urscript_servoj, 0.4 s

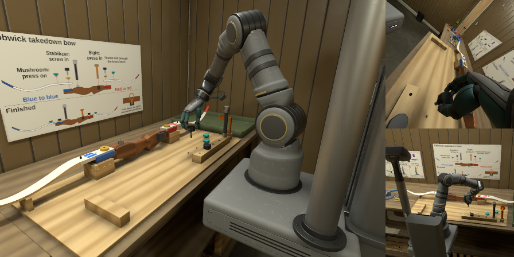R joints 8 24 -34 105 51 76 -128, 409 -136 135, 0 0 -100, 43 90 0, 25, tips 13 21 104, 20 58 105, 5 58 105. Torso joints 581. Base. Camera -30 577 388, 50 -82 -29, -85 -53 3
servoj([0.1381, 0.4151, -0.5948, 1.8339, 0.8825, 1.3212, -2.2359])
rq_move(177)
set_thumb([0.013, 0.021, 0.104])
set_index([0.020, 0.058, 0.105])
set_middle([0.005, 0.058, 0.105])
set_torso([0.581])
set_base([0.000, 0.000, 0.0000])

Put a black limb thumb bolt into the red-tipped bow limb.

servoj([0.2216, 0.7421, -0.5719, 1.2736, 1.0258, 1.4405, -1.9554])
rq_move(225)
set_thumb([0.016, 0.045, 0.095])
set_index([0.018, 0.045, 0.102])
set_middle([0.005, 0.047, 0.101])
